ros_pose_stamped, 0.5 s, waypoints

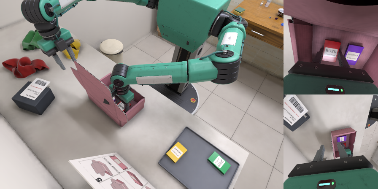R 754 -168 224, -7 21 -97, -100 4 8, 44. L 665 37 20, 0 0 -100, -5 -100 0, 48. Base. Camera 1008 376 737, -51 -34 -79, -63 78 6
right_pose: {position: {x: 0.7538, y: -0.1681, z: 0.2240}, orientation: {x: -0.685, y: 0.719, z: 0.103, w: 0.047}}
right_gripper: {position: 0.0440}
left_pose: {position: {x: 0.6646, y: 0.0374, z: 0.0197}, orientation: {x: -1.000, y: 0.026, z: 0.002, w: 0.001}}
left_gripper: {position: 0.0484}
base: {forward: 0.0000, left: 0.0000, turn_left: 0.000}

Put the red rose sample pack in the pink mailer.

right_pose: {position: {x: 0.7537, y: -0.1682, z: 0.2241}, orientation: {x: -0.685, y: 0.720, z: 0.103, w: 0.047}}
left_pose: {position: {x: 0.6637, y: 0.0371, z: 0.0197}, orientation: {x: -1.000, y: 0.026, z: 0.002, w: 0.001}}
left_gripper: {position: 0.0668}
base: {forward: 0.0001, left: 0.0000, turn_left: 0.000}
